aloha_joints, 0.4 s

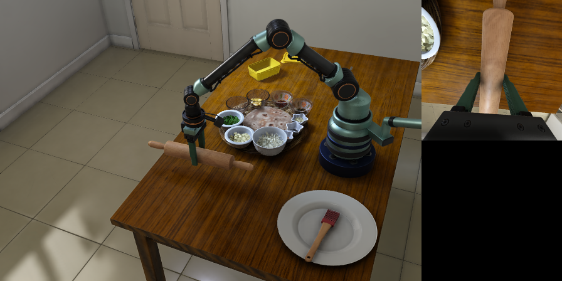R joints 24 42 87 51 26, 441 -194 68, 0 0 -100, 76 64 0, 48. Camera 820 843 1017, -30 -72 -63, -90 43 -8
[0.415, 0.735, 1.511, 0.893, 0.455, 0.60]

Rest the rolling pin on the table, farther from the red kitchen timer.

[0.242, 0.766, 1.445, 0.928, 0.628, 0.47]
